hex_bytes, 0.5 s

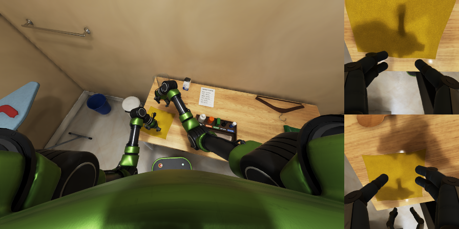R -71 777 476, 4 100 -1, 94 -5 -33, 50, tips 0 -34 146, 12 33 147, -12 33 147. L -143 847 288, -3 100 1, 94 3 -33, 50, tips 0 34 146, 12 -33 147, -12 -33 147. Base. Camera 942, 0 90 44, 100 0 0

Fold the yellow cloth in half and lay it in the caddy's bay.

80380A8008008008009AF8008008008008008008008008008038097FE8008008009A88008008008008008008008008008148AF816
